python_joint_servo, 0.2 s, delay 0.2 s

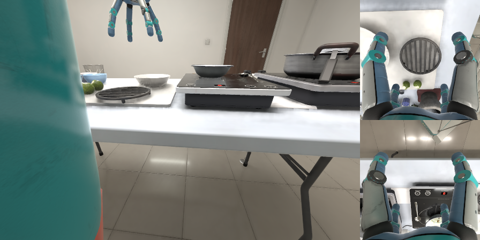R joints 111 12 -48 71 94 -115 -5, 412 70 979, 0 0 -100, 0 100 0, 126, tips 0 -73 123, 72 0 123, 0 72 123, -72 0 123. L joints 110 118 -82 119 -66 102 -64, 314 478 944, 0 0 -100, 1 -100 0, 126, tips 0 73 123, 73 0 123, 0 -73 123, -73 0 123. Torso joints 260. Camera 138 71 877, 57 69 -44, 77 -63 0
right.servo_j([1.939, 0.204, -0.845, 1.236, 1.632, -2.008, -0.080])
right.gripper.move(0.126)
right.move_thumb(0.000, -0.073, 0.123)
right.move_index(0.072, 0.000, 0.123)
right.move_middle(0.000, 0.072, 0.123)
right.move_ring(-0.072, 0.000, 0.123)
left.servo_j([1.914, 2.066, -1.432, 2.082, -1.152, 1.779, -1.114])
left.gripper.move(0.126)
left.move_thumb(0.000, 0.073, 0.123)
left.move_index(0.073, 0.000, 0.123)
left.move_middle(0.000, -0.073, 0.123)
left.move_ring(-0.073, 0.000, 0.123)
torso.move(0.260)

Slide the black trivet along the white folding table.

right.servo_j([1.942, 0.204, -0.844, 1.235, 1.633, -2.009, -0.080])
left.servo_j([1.813, 2.271, -1.591, 2.236, -1.272, 1.572, -1.237])
